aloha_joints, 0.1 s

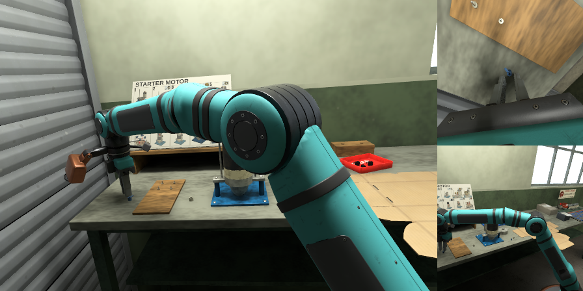R joints -24 32 67 0 81 -80, 889 359 35, 0 -1 -100, -97 -24 0, 18. Camera 61 352 385, 90 -35 -28, -38 -92 -8
[-0.410, 0.551, 1.171, -0.006, 1.415, -1.399, 0.17]

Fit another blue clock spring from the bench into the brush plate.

[-0.407, 0.556, 1.183, 0.002, 1.402, -1.420, 0.17]
